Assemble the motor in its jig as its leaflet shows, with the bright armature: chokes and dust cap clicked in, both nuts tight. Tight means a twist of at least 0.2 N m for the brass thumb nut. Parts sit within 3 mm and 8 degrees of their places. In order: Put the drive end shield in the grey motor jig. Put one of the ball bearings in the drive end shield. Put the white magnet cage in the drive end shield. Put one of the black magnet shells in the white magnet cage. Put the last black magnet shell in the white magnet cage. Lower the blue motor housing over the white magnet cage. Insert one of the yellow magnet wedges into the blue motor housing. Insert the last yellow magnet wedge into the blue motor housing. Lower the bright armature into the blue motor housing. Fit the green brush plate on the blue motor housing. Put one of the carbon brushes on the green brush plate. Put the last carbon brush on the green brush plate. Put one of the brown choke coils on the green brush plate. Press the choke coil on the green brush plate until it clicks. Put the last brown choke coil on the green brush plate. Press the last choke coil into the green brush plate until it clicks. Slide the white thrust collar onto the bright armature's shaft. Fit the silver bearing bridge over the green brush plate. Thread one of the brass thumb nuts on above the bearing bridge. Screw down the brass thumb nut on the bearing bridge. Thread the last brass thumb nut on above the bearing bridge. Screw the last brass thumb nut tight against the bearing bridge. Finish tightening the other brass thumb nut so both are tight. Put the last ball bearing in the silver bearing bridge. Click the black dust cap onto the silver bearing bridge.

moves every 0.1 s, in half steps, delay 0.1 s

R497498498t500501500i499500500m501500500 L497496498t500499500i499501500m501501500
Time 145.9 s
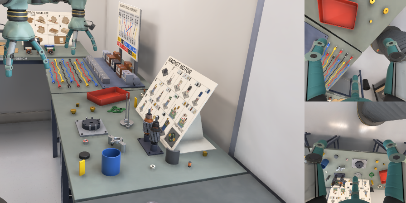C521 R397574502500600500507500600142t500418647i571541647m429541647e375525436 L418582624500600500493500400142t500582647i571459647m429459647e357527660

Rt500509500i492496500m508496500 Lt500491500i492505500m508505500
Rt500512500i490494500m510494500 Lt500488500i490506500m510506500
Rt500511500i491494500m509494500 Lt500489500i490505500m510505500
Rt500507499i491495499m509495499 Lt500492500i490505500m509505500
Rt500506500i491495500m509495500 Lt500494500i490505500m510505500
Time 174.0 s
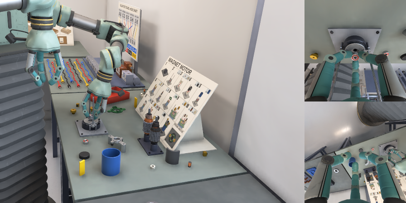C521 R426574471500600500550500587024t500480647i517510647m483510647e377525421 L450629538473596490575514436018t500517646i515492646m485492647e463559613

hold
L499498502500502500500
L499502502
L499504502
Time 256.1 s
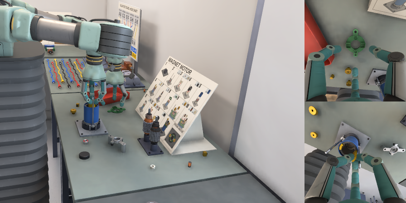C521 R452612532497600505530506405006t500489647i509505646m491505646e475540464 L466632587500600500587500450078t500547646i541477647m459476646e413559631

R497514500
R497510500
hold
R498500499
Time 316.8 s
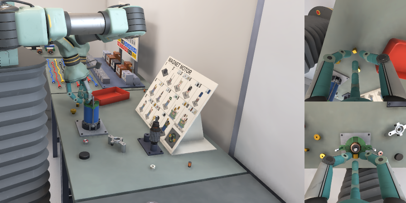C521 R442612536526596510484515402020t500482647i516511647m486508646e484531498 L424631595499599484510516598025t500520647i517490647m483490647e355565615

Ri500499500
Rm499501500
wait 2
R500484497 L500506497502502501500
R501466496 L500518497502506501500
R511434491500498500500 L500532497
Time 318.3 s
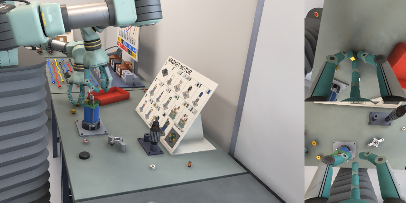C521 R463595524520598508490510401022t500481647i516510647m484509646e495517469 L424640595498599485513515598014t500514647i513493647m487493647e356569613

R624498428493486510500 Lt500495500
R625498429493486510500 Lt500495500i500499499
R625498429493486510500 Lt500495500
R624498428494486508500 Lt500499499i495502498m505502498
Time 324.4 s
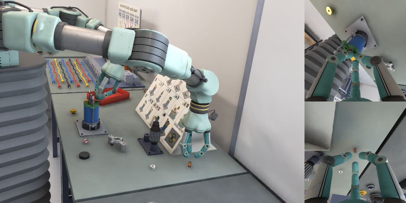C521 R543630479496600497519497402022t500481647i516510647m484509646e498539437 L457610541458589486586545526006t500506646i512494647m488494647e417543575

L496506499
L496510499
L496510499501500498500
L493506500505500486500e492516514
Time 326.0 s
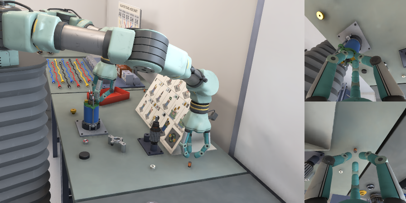C521 R543630479496600497519497402022t500481647i516510647m484509646e498539437 L456612541481598494593520530006t500506646i513494647m488494647e410547585

Lt500503500i502498500m498498500
Lt500504500i503497499m497498499
Lt500509500i505496499m494496499
Lt500508501i503498500m497498500
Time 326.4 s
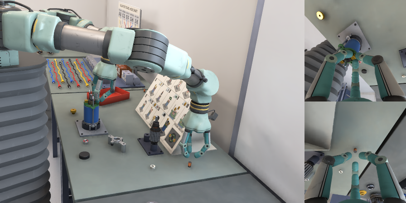C521 R543630479496600497519497402022t500481647i516510647m484509646e498539437 L456612541480598494593521530013t500510646i515492647m486493647e410547585

Lt500506500i500499500m499499500
Lt500503500
hold
hold
hold
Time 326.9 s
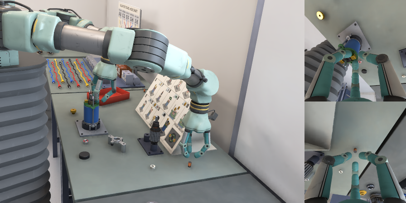C521 R543630479496600497519497402022t500481647i516510647m484509646e498539437 L456612541480598494593520530021t500518646i516491646m483491646e410547585

R497506500 L496486499
R497518500 L496468499
R496532499 L491440506
R496538499 L483416517500500497500
R496536499 L466412537501500496500
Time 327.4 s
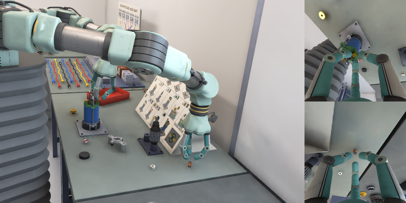C521 R543633479496600497519497402022t500481647i516510647m484509646e498541438 L456608541480598494593521529021t500518646i516491646m483491646e410544585

R497528500t500504500i496498500m503498500 L445422557502500494500
Rt500505500m504498500 L428448579503500492500
R494504501t500505500i496497500m504498500 L416470592504500491500e407490587
Rt500505500i496497500m504497500 L409488598502500490500e399498585
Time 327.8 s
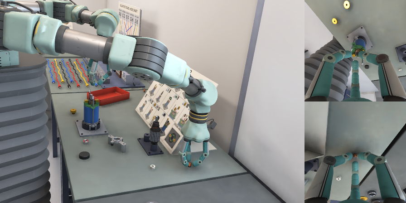C521 R543639479496600497519497402015t500485647i513508647m486508647e498545440 L448595550485599495594516530021t500518646i516491646m483491646e399535599

Rt500505500i496497500m504497500 L407496601502500490500e389500581
Rt500505500i495497500m504497500 L407498601502500490500e381498575
Rt500501500i499500500m503499500 L408496599505500489500e376494569
Rt500503498i495497497m505498497 L408496599505500489500e373494560
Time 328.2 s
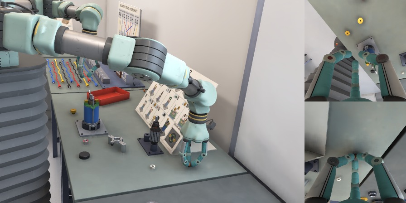C521 R543639479496600497519497402007t500489647i511506647m489506647e498545439 L435595565490599496595511530021t500518646i516491646m483491646e385536609

Rt500505497i493496496m506497496 L408498599505500489500e369496550
Rt500504498i494497497m505497497 L411498596504500491500e371496541
Ri495498497m504498498 L417498591503500492500e378498531
R497496500 L433498571503500492500
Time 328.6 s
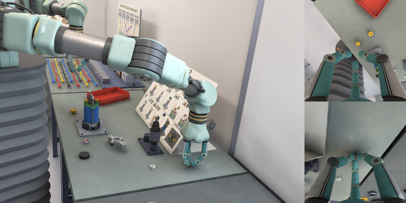C521 R543639478496600497519497402006t500490647i510506647m490506647e498545439 L420594583497600499595503530021t500518646i516491646m483491646e358534620

L453498550
R498494499 L473498528
R498490499
R498482499 L495498504
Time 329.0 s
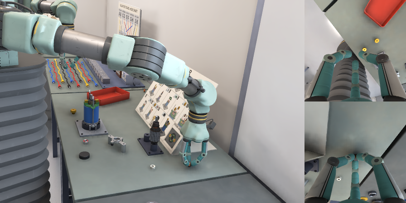C521 R543639479496600497519497402006t500490647i510506647m490506647e498545440 L413595591500600500595500530021t500518646i516491646m483491646e349534622

R498476499
R498476499
R496478499
hold
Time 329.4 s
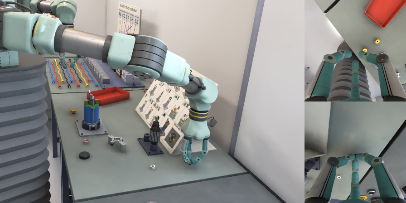C521 R543636479496600497519497402006t500490647i510506647m490506647e498543439 L412595592500600500595500530021t500518646i516491646m483491646e348534622

R496490499
hold
hold
hold
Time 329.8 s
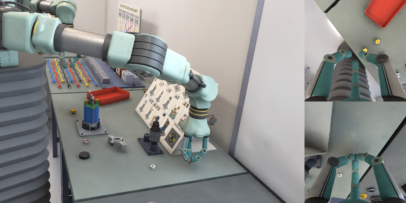C521 R543635479496600497519497402006t500490647i510506647m490506647e498543438 L412595592500600500595500530021t500518646i516491646m483491646e349534622

hold
R497482500
R497464500
R497430500
R492404501500498500500
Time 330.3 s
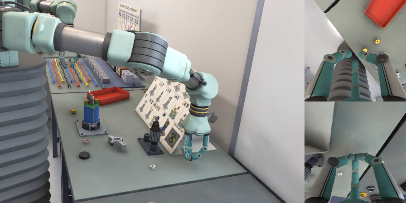C521 R543632479496600497519498402006t500490647i510506647m490506647e498541438 L412595592500600500595500530021t500518646i516491646m483491646e349534622

R480382511500496500500
R462374522498492499500
R443378536497488498500e496424492
R426388546495484497500i495496497m504497497
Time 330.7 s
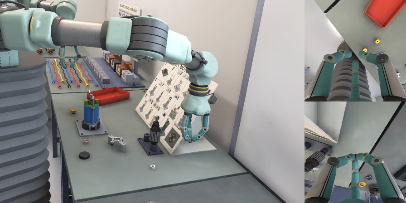C521 R540614481497600497522497402006t500490647i510506647m490506647e498531433 L412595592500600500595500530021t500518646i516491646m483491646e349534622

R412406556495480497500t500504498m505497497
R400422562495476497500i494496497
R390448569493474495500
R384468575493474495500i496498498m503498499
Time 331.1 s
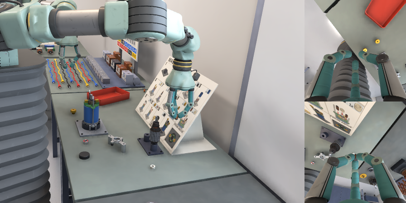C521 R524598492501600494535494406006t500490647i510505647m490505646e497519433 L412595592500600500595500530021t500518646i516491646m483491646e349534622

R380484577492474497500
R380492580492472497500t500503498
R380496577492472497500i496497498m504497498
R380498577492472497500
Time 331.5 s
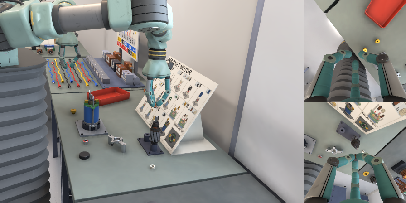C521 R508597503504599490547489412007t500490646i510506647m490506647e497516440 L412595592500600500595500530021t500518646i516491646m483491646e349534622

R378498576492472497500
R380498577492472497500
R379498579492472497500
R379498579492472497500
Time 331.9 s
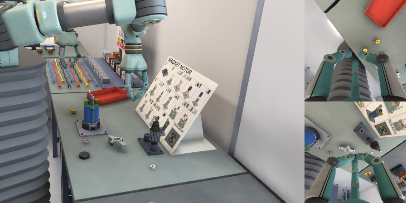C521 R489597516508599486560484421007t500490646i510505647m490505647e496514456 L412595592500600500595500530021t500518646i516491646m483491646e349534622

R380498577491472499500
R380498577491474499500
R380498577490474498500
R380498577490474498500
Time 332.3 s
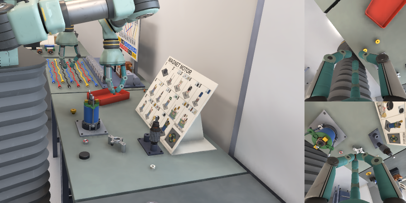C521 R467597531512598482572479434007t500490646i510505647m490505647e489512483 L412595592500600500595500530021t500518646i516491646m483491646e349534622

R385504573491474499500
R392514566493476500500
R416538551493480500500
R441558535496486499500
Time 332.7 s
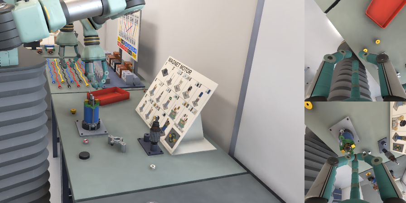C521 R451598541516597479579475444007t500490646i510505647m490505647e481513499 L412595592500600500595500530021t500518646i516491646m483491646e349534622

R469564517
R487554505
R496534499
hold
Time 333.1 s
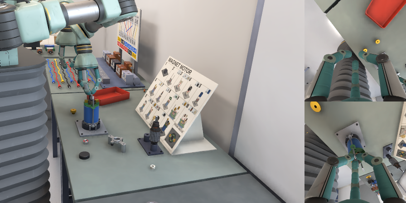C521 R446608545517596478582474449007t500490646i510505647m490505647e476520508 L412595592500600500595500530021t500518646i516491646m483491646e349534622

hold
hold
hold
hold
hold
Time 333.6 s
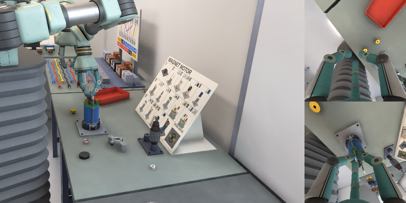C521 R446609545517596478582474448007t500490646i510505647m490505647e476521508 L412595592500600500595500530021t500518646i516491646m483491646e349534622

R503498495
hold
hold
R501498496
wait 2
R503500495500502500500
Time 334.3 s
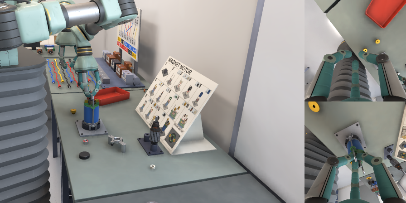C521 R446609544517596478582474448007t500490646i510505647m490505647e476521508 L412595592500600500595500530021t500518646i516491646m483491646e349534622

R503504495500504500500
R503506495
R502508497
R501506496
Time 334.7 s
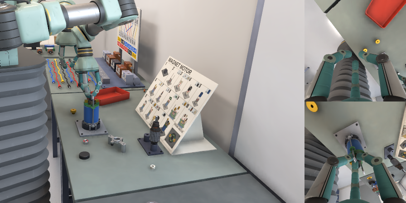C521 R447610544516596478581474447007t500490646i510505647m490505647e476522508 L412595592500600500595500530021t500518646i516491646m483491646e349534622

R500506497
hold
R498502499
R497500500
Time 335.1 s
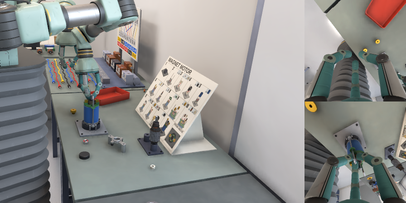C521 R447611544516596478581474447006t500490646i510505647m490505647e476523508 L412595592500600500595500530021t500518646i516491646m483491646e349534622

hold
hold
Rt500503499i495498497
hold
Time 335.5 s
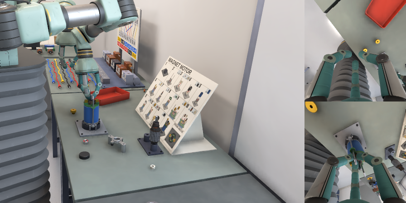C521 R446611544516596478581474447006t500490646i510505647m490505647e476523508 L412595592500600500595500530021t500518646i516491646m483491646e349534622

hold
Rt500501500i497499499m502499499
Rt500500499i500500501m501500500
Rt500498500i501500500m499501500
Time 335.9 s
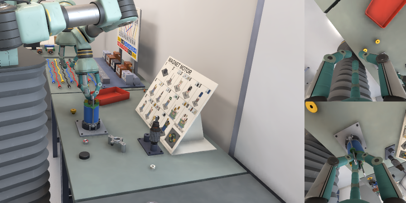C521 R446611544516596478581474447007t500490647i511506647m490506647e476523508 L412595592500600500595500530021t500518646i516491646m483491646e349534622

Rt500497500i502501500m497501500
Rt500497500i503501499m497501500
hold
Rt500498500i501501500m498501500
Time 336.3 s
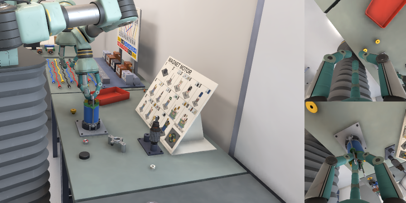C521 R446611545516596478581474447012t500487646i513507647m488507647e476523508 L412595592500600500595500530021t500518646i516491646m483491646e349534622

Rm498501500
R500496497
R498492496
R497484498
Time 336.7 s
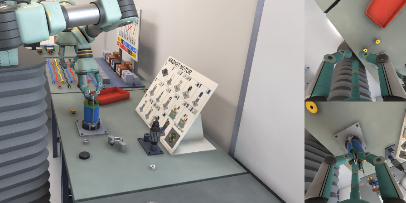C521 R446611545516596478581474447015t500485646i514508647m486507646e476523508 L412595592500600500595500530021t500518646i516491646m483491646e349534622

R496478499t500501500
R497480505495502507500t500498500i502501500m499501500
R499488509485504521500
R505496513478504528500i501501500m499501500
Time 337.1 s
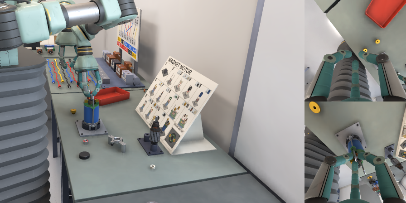C521 R446609545515596477581475447017t500484646i514508647m486508646e476521508 L412595592500600500595500530021t500518646i516491646m483491646e349534622

R516500516478504531500t500499500
R517502514483504525500
hold
hold
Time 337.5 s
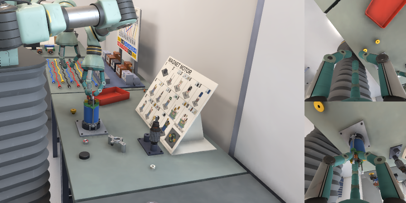C521 R447609548499594465583482448019t500483646i515509647m485508646e475525509 L412595592500600500595500530021t500518646i516491646m483491646e349534622

hold
hold
hold
R500502500500498500500
R499508502500496500500
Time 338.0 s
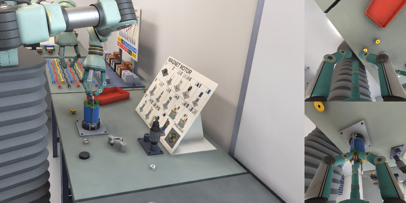C521 R448609548497593464583482447019t500483646i515509647m485508646e475525509 L412595592500600500595500530021t500518646i516491646m483491646e349534622

R497512500
R497512500
R499512502
R500512500
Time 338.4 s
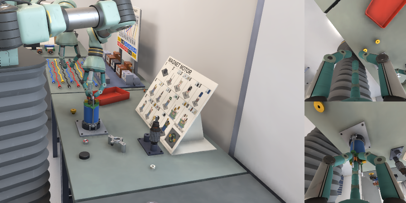C521 R447610549498593464584482449019t500483646i515509647m484509646e475526510 L412595592500600500595500530021t500518646i516491646m483491646e349534622

R500514503
R502512504m502498500
hold
Rm504497500
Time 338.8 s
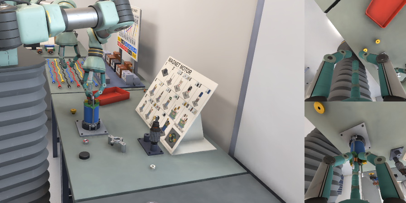C521 R447611549498593463584482449021t500483646i515509647m482511646e474527512 L412595592500600500595500530021t500518646i516491646m483491646e349534622

Rm506497500
Rm507496500
hold
Rm508495499
R501508496m509495498
R500502493
R500496490m510494497
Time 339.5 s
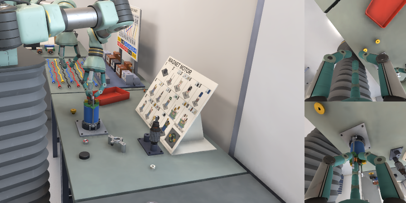C521 R447611550498593463584482449021t500483646i515509647m482511648e473527512 L412595592500600500595500530021t500518646i516491646m483491646e349534622

R501488488
R500484490
hold
Rm499501500
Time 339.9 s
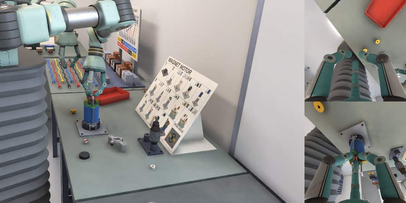C521 R448610549498593464584482449015t500483646i515509647m490506646e475526510 L412595592500600500595500530021t500518646i516491646m483491646e349534622

Rm497501500
Rm496502500
Rm496502501
R501496496
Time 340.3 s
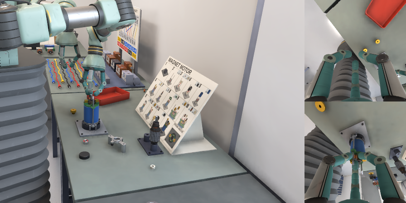C521 R447609548498593464584482449016t500483646i515509647m488507646e475525510 L412595592500600500595500530021t500518646i516491646m483491646e349534622

R501486496
R501468496
R500442497507500500500
R499424494517500500500t500497500i503501500m497502500
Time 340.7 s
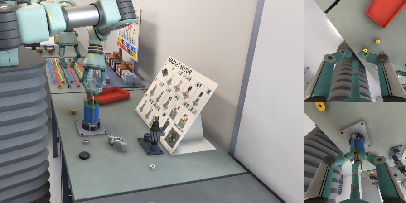C521 R448607548498593464584482449018t500483646i515509647m485508647e475524510 L412595592500600500595500530021t500518646i516491646m483491646e349534622

R500426493536500498500
R500442490551500497500t500497500
R500464490553500498500
R499480492544500499500
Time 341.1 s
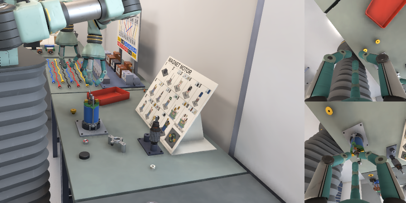C521 R448596548500599483584491446024t500480646i518510647m483510647e482516498 L412595592500600500595500530021t500518646i516491646m483491646e349534622

R498490496529500501500
hold
hold
hold
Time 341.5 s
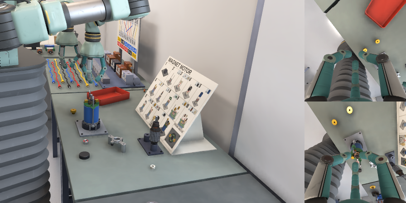C521 R448594548500600499584500446025t500479646i518510647m482510647e486516493 L412595592500600500595500530021t500518646i516491646m483491646e349534622

hold
hold
B500500498
B500502493
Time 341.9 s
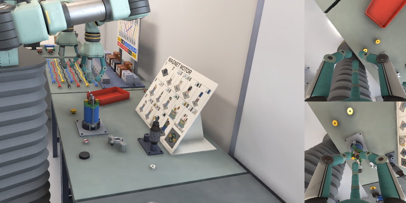C521 R448594548500600500584500446025t500479646i518510647m482510647e486516492 L412595592500600500595500530021t500518646i516491646m483491646e349534622

B499504484
B498507475
B498509467
B498511460
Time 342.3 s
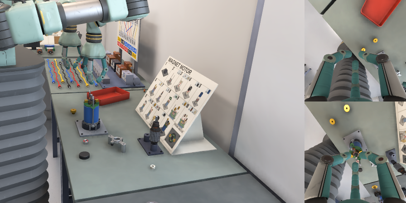C521 R449595545499600500581500441025t500479646i518510647m482510647e485516488 L417595591500600500597500525021t500518646i516491646m483491646e353534623

B498513452
B498514445
B497516439
B497518434
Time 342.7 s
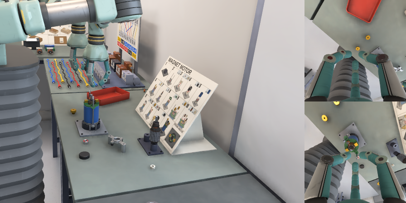C521 R453594536500600500571500430025t500479646i518510647m482510647e480516475 L428595586500600500599500510021t500518646i516491646m483491646e369534627

B497519428
B497520424
B496521421
B497522418
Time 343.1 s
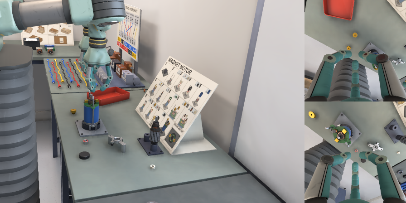C521 R457595519499600500552500414025t500479646i518510647m482510647e466516452 L444595574500600500599500486021t500518646i516491646m483491646e400534628

B497522417
B497522416
B496522416
B496522417
